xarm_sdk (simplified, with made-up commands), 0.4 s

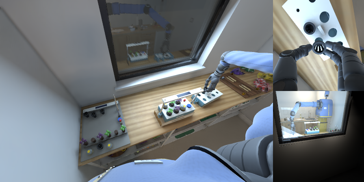R 673 -910 152, 0 0 -100, -92 39 0, 39, tips 0 -31 177, 15 30 178, -15 31 178. Base. Camera 134 -29 885, 66 -14 -74, -21 -98 -1
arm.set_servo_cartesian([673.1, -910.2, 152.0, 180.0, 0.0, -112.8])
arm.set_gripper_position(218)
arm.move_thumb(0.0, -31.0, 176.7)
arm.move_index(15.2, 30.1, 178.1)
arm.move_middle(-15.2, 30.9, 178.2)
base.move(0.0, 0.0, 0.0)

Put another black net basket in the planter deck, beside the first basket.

arm.set_servo_cartesian([672.3, -912.6, 151.3, 180.1, -0.3, -112.8])
arm.set_gripper_position(137)
arm.move_thumb(0.0, -23.3, 174.8)
arm.move_index(15.2, 25.2, 177.1)
arm.move_middle(-15.2, 24.2, 176.6)
